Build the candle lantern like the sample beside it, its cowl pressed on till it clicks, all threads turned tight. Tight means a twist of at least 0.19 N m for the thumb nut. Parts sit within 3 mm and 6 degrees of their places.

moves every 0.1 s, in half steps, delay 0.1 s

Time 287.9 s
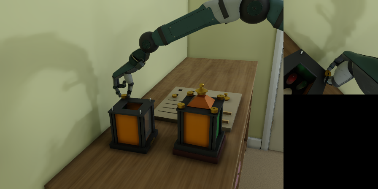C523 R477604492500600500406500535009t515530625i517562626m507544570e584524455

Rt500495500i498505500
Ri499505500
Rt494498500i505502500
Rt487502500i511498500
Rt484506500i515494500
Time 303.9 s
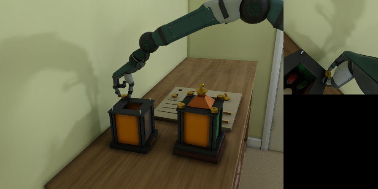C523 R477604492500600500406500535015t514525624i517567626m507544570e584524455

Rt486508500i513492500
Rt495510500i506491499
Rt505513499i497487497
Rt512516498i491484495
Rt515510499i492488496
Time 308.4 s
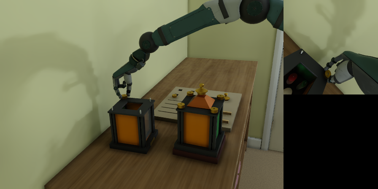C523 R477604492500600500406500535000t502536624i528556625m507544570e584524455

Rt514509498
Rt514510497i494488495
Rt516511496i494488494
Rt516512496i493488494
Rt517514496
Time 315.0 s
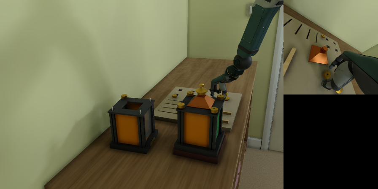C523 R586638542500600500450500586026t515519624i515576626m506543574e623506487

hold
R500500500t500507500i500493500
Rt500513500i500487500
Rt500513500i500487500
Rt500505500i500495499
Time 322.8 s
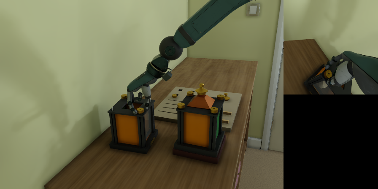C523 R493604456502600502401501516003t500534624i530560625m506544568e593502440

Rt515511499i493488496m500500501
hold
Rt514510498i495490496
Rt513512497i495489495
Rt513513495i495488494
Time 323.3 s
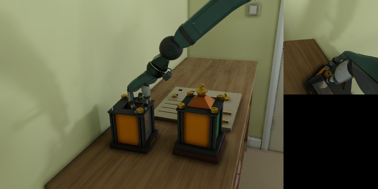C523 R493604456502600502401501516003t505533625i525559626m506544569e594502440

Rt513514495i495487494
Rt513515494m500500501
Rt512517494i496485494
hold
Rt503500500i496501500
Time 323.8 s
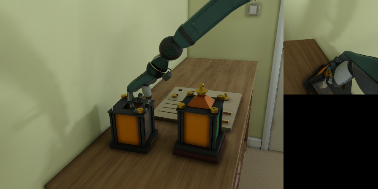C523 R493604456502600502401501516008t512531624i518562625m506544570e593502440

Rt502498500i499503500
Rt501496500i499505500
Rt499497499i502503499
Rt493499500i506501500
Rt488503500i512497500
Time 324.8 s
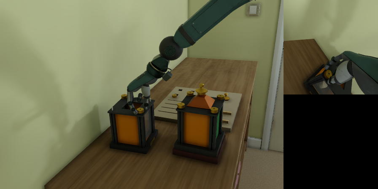C523 R493604456502600502401501516001t500535624i528558625m506545570e594502440

Rt514510499i494489497
Rt514510498i495489496
Ri495489495
Rt514512496
Rt514514495i494488494
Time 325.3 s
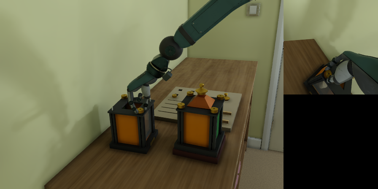C523 R493604456502600502401501516003t504533625i525559626m506545570e594502440

Rt514515495
Rt513516494i495486494
Rt512517494
hold
Rt503499500i499502500
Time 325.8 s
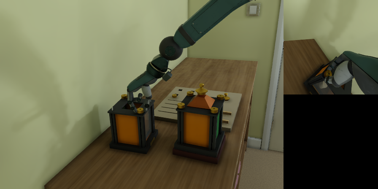C523 R493604456502600502401501516009t512530624i516563625m506545570e593502440

Rt501496500i500505500
hold
Rt496498500i505502500
Rt490502500i510498500
Rt486506500i513495500
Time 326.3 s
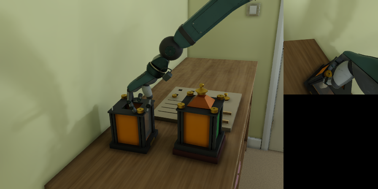C523 R493604456502600502401501516015t512526625i518567625m506545570e593502440

Rt488507500i511493500
Rt496509499i503491499
Rt506513498i496487497
Rt512516497i492484495
Rt515510499i494488496
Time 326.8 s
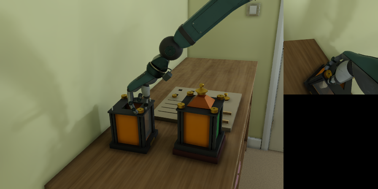C523 R493604456502600502401502516000t501536624i528557625m506545570e594502440

Rt514510499i494489496
Rt514511498
Rt514512497i494488495
Rt514513495i494488494
Rt514514495
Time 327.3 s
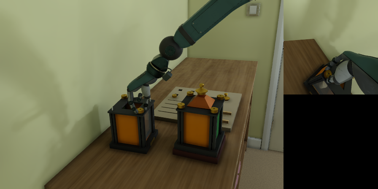C523 R493604456502600502401501516004t505533625i524559626m506545570e594502440

Rt514516495i496486494
Rt513517494i497485494
hold
Rt504500500i496501500
Rt502497500i498503500
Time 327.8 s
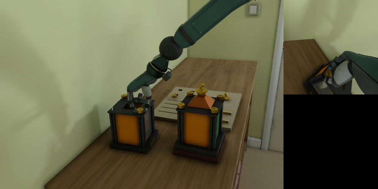C523 R493604456502600502401501516009t513530625i517563625m506545570e593502440

Rt501496500i499504500
Rt498497499i503503499
Rt492500499i508500499
Rt487504500i512496500
Rt486507500i512493500
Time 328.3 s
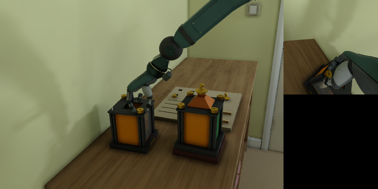C523 R493604456502600502401501516014t509527624i521567625m506545570e593502440

Rt493509500i507492500
Rt503512499i499489498
Rt511515498i493485496
Rt513516497i492485495
R500500500t514510499i494489496
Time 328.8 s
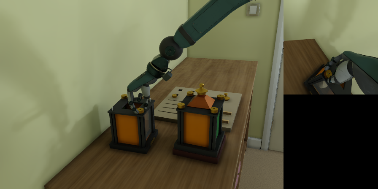C523 R493604456502600502401502516000t502535624i528557625m506545570e594502440

Rt514510498
Rt514511497i494489495
Rt514513496
Rt513515495i494487494
Rt512516494i495486494
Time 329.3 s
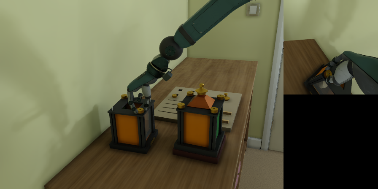C523 R493604456502600502401501516006t508531625i523560626m506545570e594502440

Rt511517494
Ri497484494
Ri499484494
Rt500499499i498502499
Rt498496499i500505500
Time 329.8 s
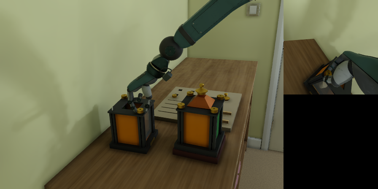C523 R493604456502600502401501516009t517530625i515563625m506545570e593502440

Rt496496499i501504500
Rt493498500i506502500
Rt488502500i511498500
Rt486506500i513494500
Rt490508500i510492500
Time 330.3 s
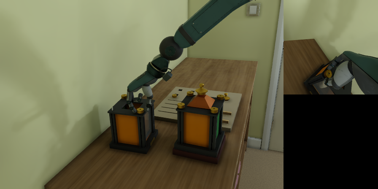C523 R493604456502600502401501516013t506527624i523566625m506545570e594502440

Rt498510500i502491499
Rt508514499i495487497
Rt513516498i492484495
Rt514510499i494489496
hold
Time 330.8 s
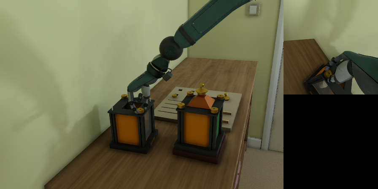C523 R493604456502600502401501516000t502536624i527557625m506545570e594502440

Rt515510497i495489495
Ri495489495
Rt514513495i494488494
Ri494487494
Rt513516494i495486494
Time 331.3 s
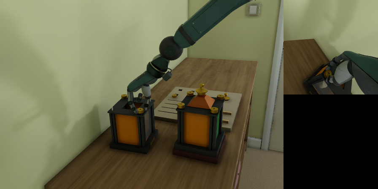C523 R493604456502600502401501516005t507532625i522561625m506545570e594502440

Ri497485494
hold
Rt503499500i498501500
Rt501496500i499504500
Rt500495500i499504500
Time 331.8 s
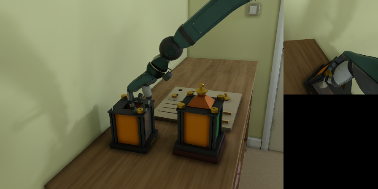C523 R493604456502600502401501516010t514530625i516564625m506545570e594502440

Rt496497500i503503500
Rt491501500i509499500
R500500500t487505500i513495500
Rt488508500i512493500
Rt495509499i506492499
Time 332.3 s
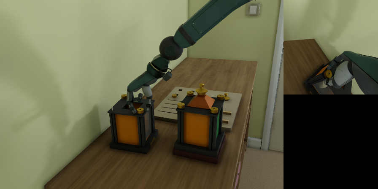C523 R493604456502600502401501516011t504529625i526564626m506545570e594502440

Rt505512499i498489498
Rt512515497i493485495
Rt515510499i493488496
hold
Rt513510498i494489496
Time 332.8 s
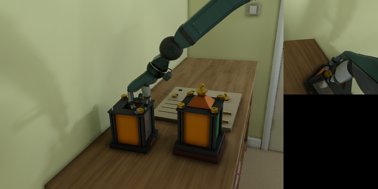C523 R493604456502600502401501516001t503535625i527557625m506545570e594502440

Rt513512497i494488495
Rt513513496i494488494
Rt513514495i494487494
Rt513515494
Rt513516494i496485494
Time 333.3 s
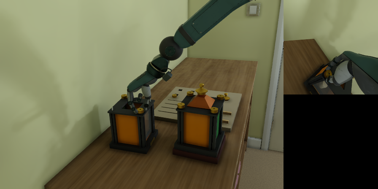C523 R493604456502600502401501516006t508532625i521561625m506545570e593502440

hold
Rt504500500i496501500
Rt502498500i498503500
Rt501496500i499504500
Rt499497499i502503499
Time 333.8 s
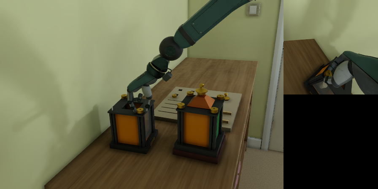C523 R493604456502600502401501516011t514529625i515566626m506545570e593502440

Rt493499500i507500500
Rt488503500i512497500
Rt486507500i513494500
Rt491508500i508493500
Rt500511499i500490498
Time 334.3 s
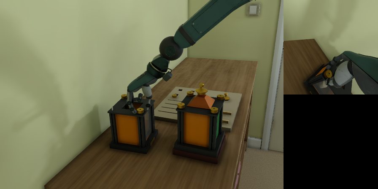C523 R493604456502600502401501516009t501530625i528563625m506545570e594502440

Rt510514498i494486496
Rt513516497i492484494
Rt514510499i494489497
Rt514510498i495489496
Ri495489495
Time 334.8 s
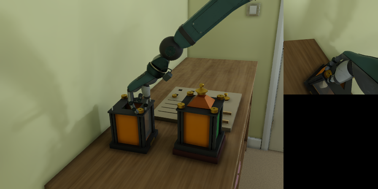C523 R493604456502600502401501516001t503535625i526558626m506545570e594502440

Rt514512496i495488494
Rt514513495i494487494
Rt514515495
Ri496485495
Rt512517494i497485494
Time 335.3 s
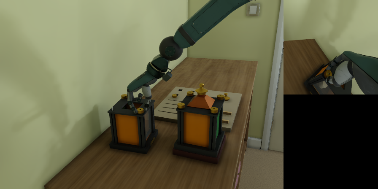C523 R493604456502600502401501516007t508531624i520562625m506545570e593502440

Rt511518494
Rt504499499i498501499
Rt501496500i500504500
Ri501504500
Rt495498500i505502500
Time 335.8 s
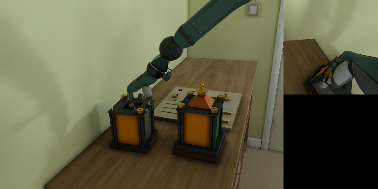C523 R493604456502600502401501516013t514528624i515566625m506545570e593502440

Rt490501500i510498500
Rt486505500i513494500
Rt488507500i511493500
Rt496510499i503491499
Rt506513498i496488497
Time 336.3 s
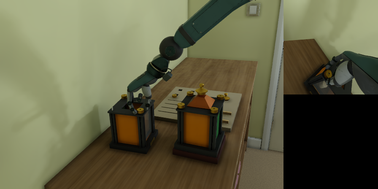C523 R493604456502600502401501516007t499531625i530562625m506545570e594502440

Rt513516497i492484495
Rt515510499i494488496
Rt514510499i494489496
Rt514511498
Rt513512497i494489495
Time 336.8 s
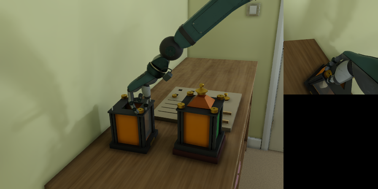C523 R493604456502600502401501516003t504533625i526558625m506545570e594502440

Rt513514495i494488494
Rt513515495
Rt512517494i495486494
hold
hold
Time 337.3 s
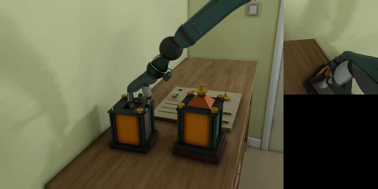C523 R493604456502600502401501516008t512530625i519562625m506545570e594502440

Rt502500499i498500500
Rt500497499i499503500
Rt500496499i499505500
Rt497497500i502503500
Rt492500500i508500500
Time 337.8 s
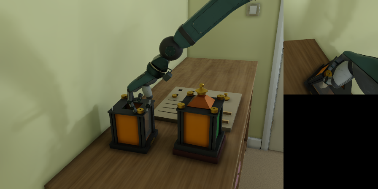C523 R493604456502600502401501516014t514527624i516567625m506545570e593502440

Rt487504500i512496500
Rt486508500i512493500
Rt493509500i507492499
Rt502511499i499489498
Rt511515498i493485496
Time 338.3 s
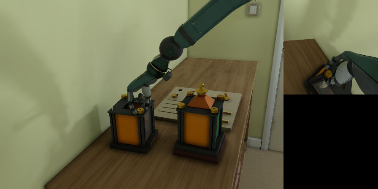C523 R493604456502600502401501516004t499534624i530560625m506545570e593502440

Rt513515497i492485495
Rt514510499i494490496
Rt515510498
Ri495489495
Rt514513496
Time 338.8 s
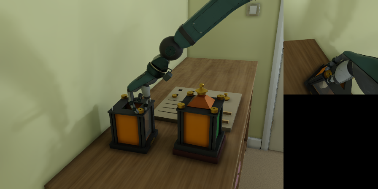C523 R493604456502600502401501516003t504534625i525559626m506545570e594502440

Rt513514495i495487494
Rt513515494i495486494
Rt512516494
Rt511517494i497485494
hold
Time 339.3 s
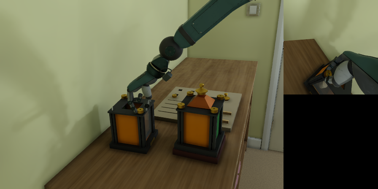C523 R493604456502600502401501516008t512531624i518562626m506545570e593502440

Rt502498500i498502500
Rt500495500i499505500
Rt498496500i501504500
Rt494498500i506502500
Rt489502500i511498500
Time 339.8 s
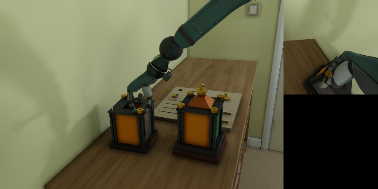C523 R493604456502600502401501516014t514527624i516567625m506545570e594502440

Rt486506500i513494500
Rt490508499i510493499
Rt498510499i502491498
Rt508514499i495487497
Rt513516498i492484495
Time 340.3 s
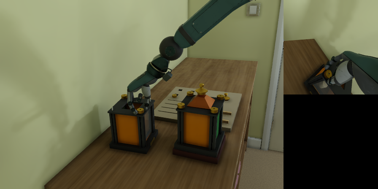C523 R493604456502600502401501516002t500535624i529558624m506545570e594502440

Rt514510499i494489497
Rt514510498
R500502500i495489495
Rt513512496i494488494
Rt514513495
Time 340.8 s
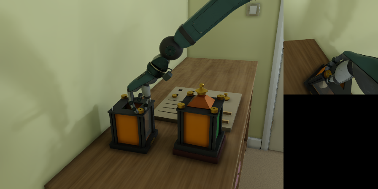C523 R493604456502600502401501516003t505534625i526559625m506545570e594502440

Rt514514495i494487494
Rt513515495
Rt512517494i496485494
hold
Rt504499500i497501500
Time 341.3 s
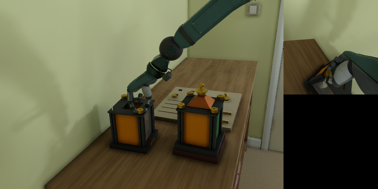C523 R493604456502600502401501516008t512531624i517563625m506545570e593502440

Rt502496500i499504500
Rt500496500i500504500
Rt497497500i504502500
Rt491501500i509499500
Rt487505500i513495500
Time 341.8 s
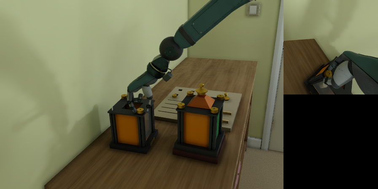C523 R493604456502600502401502516015t513526625i518567625m506545570e593502440

Rt487507500i512493500
Rt494509499i505492499
Rt504512499i497488498
Rt512515497i493485495
Rt515510499i493488496
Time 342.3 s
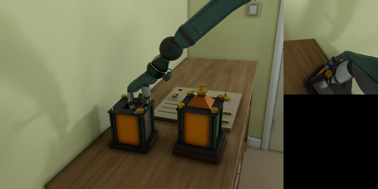C523 R493604456502600502401501516000t501536624i528558625m506545570e593502440

hold
Rt514510498
Rt513512497i494488495
Rt513513496
Rt514514495i495487494
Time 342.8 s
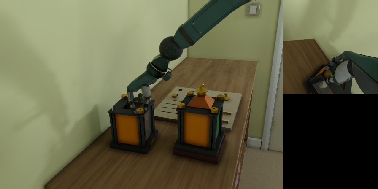C523 R493604456502600502401501516004t505533625i524560626m506545570e593502440

Ri496486494
Rt513516494i496485494
Rt512517494
Rt505500500i496500500
Rt503498500i498502500
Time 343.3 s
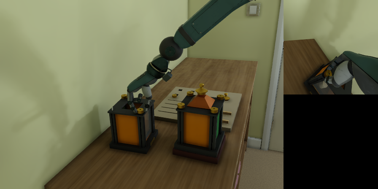C523 R493604456502600502401501516009t513530625i517563626m506545570e593502440

Rt500496499i499504499
Rt498497499i501503499
Rt493499500i507501500
Rt488503500i512497500
Rt486507500i513493500
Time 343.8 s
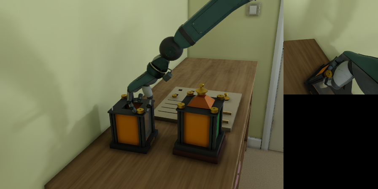C523 R493604456502600502401501516015t510526624i520568625m506545570e593502440

Rt491508500i508492500
Rt500511500i500490499
Rt510514498i494486496
Rt513516497i492484494
Rt515510499i494489496
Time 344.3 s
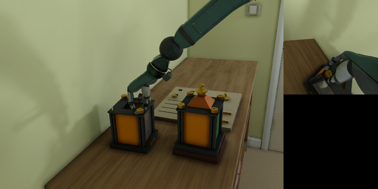C523 R493604456502600502401502516000t502536624i528557625m506545570e593502440

Rt514510498
Ri494489495
Rt513513496
Rt513514495i494487494
Rt513516494i495487494
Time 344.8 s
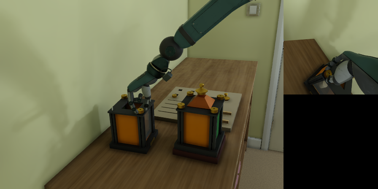C523 R493604456502600502401501516005t506532625i524560626m506545570e593502440

Ri495486494
Rt511518494i496485494
hold
Rt501499500i497501500
Rt499496499i499504500
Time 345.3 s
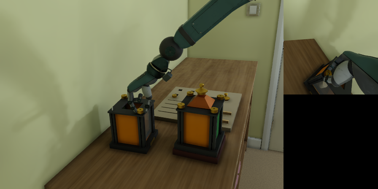C523 R493604456502600502401501516008t516531625i516563625m506545570e593502440

Rt498495499i501504500
Rt494498499i505502499
Rt489501500i510499500
Rt486506500i513495500
Rt488507500i511493500
